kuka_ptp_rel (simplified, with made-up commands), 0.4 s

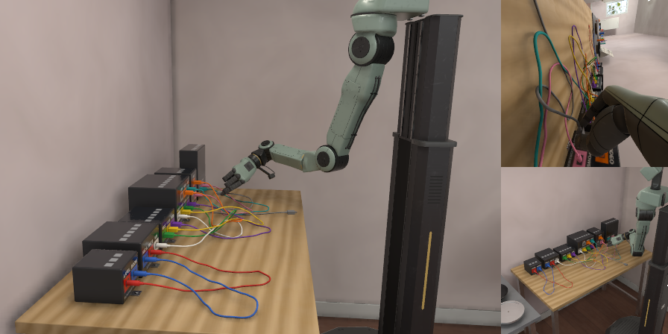R joints 51 14 79 62 -89 -144, 564 -266 67, 75 -8 -66, 19 98 9, 7, tips 18 37 149, 22 71 150, 8 54 75, -13 51 67. Torso joints 709. Base. Camera 535 1437 525, -4 -98 -20, -100 4 1

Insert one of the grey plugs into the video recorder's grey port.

PTP_REL {A1 -4.40, A2 3.43, A3 -7.73, A4 1.01, A5 2.79, A6 -2.48}
GRIP(0.0)
SET_thumb({thumb_x 1.4, thumb_y 7.7, thumb_z -2.3})
SET_index({index_x 0.6, index_y -6.1, index_z -1.7})
